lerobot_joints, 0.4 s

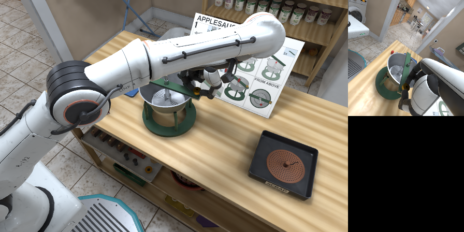R joints 28 50 45 -14 132 -165, 658 -190 182, -1 4 -100, -3 100 4, 8, tips 24 45 154, 25 85 156, 9 64 89, -14 60 80, -31 59 73. Torso joints 462. Base. Camera 212 -464 729, 46 40 -79, 62 -79 -3
{"j1.pos": 28.0, "j2.pos": 49.6, "j3.pos": 45.0, "j4.pos": -14.1, "j5.pos": 132.4, "j6.pos": -165.1, "grip.pos": 6, "thumb_x.pos": 24.2, "thumb_y.pos": 44.6, "thumb_z.pos": 153.9, "index_x.pos": 25.3, "index_y.pos": 84.7, "index_z.pos": 156.4, "middle_x.pos": 9.1, "middle_y.pos": 63.9, "middle_z.pos": 89.1, "ring_x.pos": -14.0, "ring_y.pos": 60.3, "ring_z.pos": 79.7, "little_x.pos": -30.8, "little_y.pos": 59.0, "little_z.pos": 72.6, "t1.pos": 462.4, "forward.pos": 0.0, "left.pos": 0.0, "turn_left.pos": 0.0}

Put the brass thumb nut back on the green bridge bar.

{"j1.pos": 30.0, "j2.pos": 39.6, "j3.pos": 61.7, "j4.pos": 3.0, "j5.pos": 108.7, "j6.pos": -141.7, "grip.pos": 0, "thumb_x.pos": 25.2, "thumb_y.pos": 57.7, "thumb_z.pos": 148.5, "index_x.pos": 27.4, "index_y.pos": 72.0, "index_z.pos": 150.3, "middle_x.pos": 9.2, "middle_y.pos": 63.3, "middle_z.pos": 89.4, "ring_x.pos": -14.4, "ring_y.pos": 59.9, "ring_z.pos": 79.6, "little_x.pos": -30.0, "little_y.pos": 58.8, "little_z.pos": 73.2, "t1.pos": 462.3, "forward.pos": -0.1, "left.pos": 0.1, "turn_left.pos": 0.0}
